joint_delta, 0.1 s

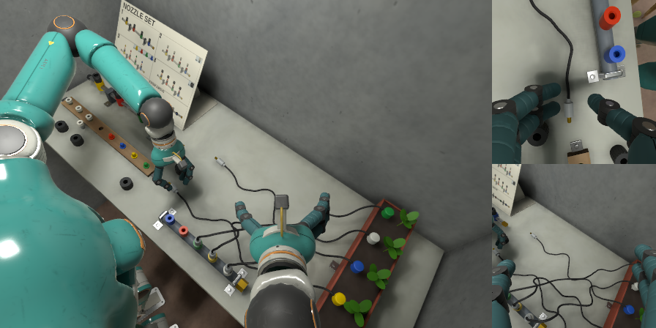R joints 72 84 -11 132 96 -68 102, 432 -145 391, 57 58 -58, 80 -56 22, 126, tips 0 -75 146, 12 74 147, -12 74 147. L joints 92 79 -77 136 96 -65 81, 335 153 106, -5 -26 -97, -99 -9 8, 29, tips 0 24 146, 12 -22 147, -12 -23 147. Torso joints 446. Base. Camera 237 -269 850, 35 42 -84, 84 -55 7

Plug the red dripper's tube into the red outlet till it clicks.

R500500501500501500500500 L536463456500452433581501t500500500i500500500m500499500
